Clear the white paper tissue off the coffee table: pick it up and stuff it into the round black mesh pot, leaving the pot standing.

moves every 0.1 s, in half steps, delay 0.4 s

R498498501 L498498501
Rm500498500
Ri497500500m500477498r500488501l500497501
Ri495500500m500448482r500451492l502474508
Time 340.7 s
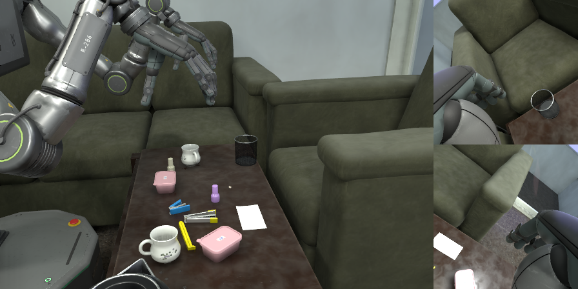C522 R474548444500600500600500510114t518487647i525624648m505625649r485625645l467623622e408557401 L476554585500600500400500490114t518513647i525376648m505375649r485375645l467377622e402567600

Ri494500499m502435454r502430465l507437495
Rm503452449r503439437l509428462
Rm502479463r503471444l505454445
Rl502486455
Rm500498492l500500480
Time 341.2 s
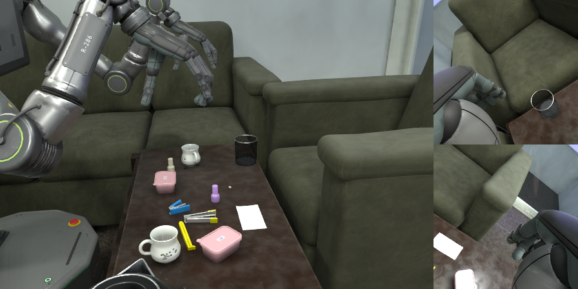C522 R475548444500600500600500510099t518487647i521623648m504586640r485592643l468607628e408557401 L476554585500600500400500490114t518513647i525376648m505375649r485375645l467377622e402567600

Ri499501500m500500494r500500497l501500494
R503500505500496500500t500503501i499498500l501500497 L498498504
R510504512500488500500t500507501i499494500 L498496508
R524510522500478500500t500510501i500491500 L499492517502498499500
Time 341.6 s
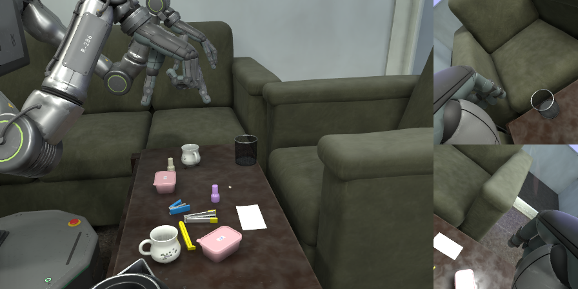C522 R475548444500600500600500510080t518487647i519619649m507552594r488548580l474546575e408557401 L476554585500600500400500490114t518513647i525376648m505375649r485375645l467377622e402567600

R536516534500466500500t500511500i500490499 L501488528505496497500
R546520541500458500500t500511500i500490500 L502482537507494496500
R551524545499454498500t500511500i500496500 L503478546507494496500
R554524546501452497500t500505500i500496500 L503474553509494496500
